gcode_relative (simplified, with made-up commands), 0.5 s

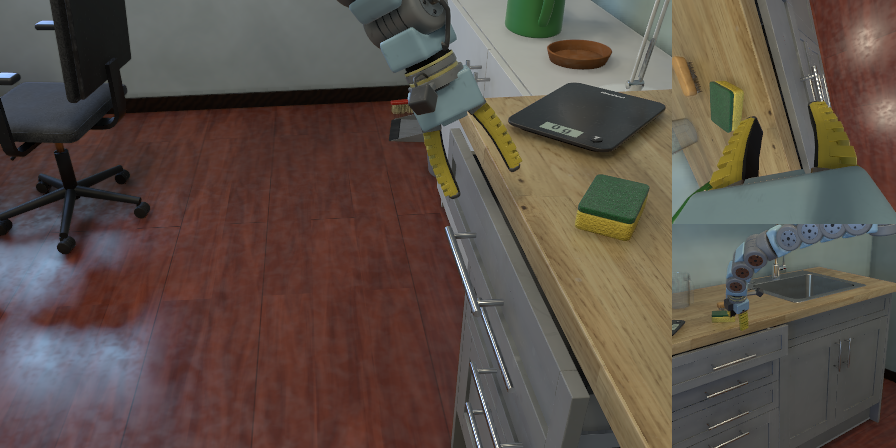R 468 -574 193, -29 -43 -86, 0 89 -45, 62. Base. Camera -261 -378 601, 84 -1 -54, -3 -100 -3

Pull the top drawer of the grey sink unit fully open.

G91 G1 X1.4 Y27.8 Z-23.2 A-12.1 B-4.2 C6.1 S55.8
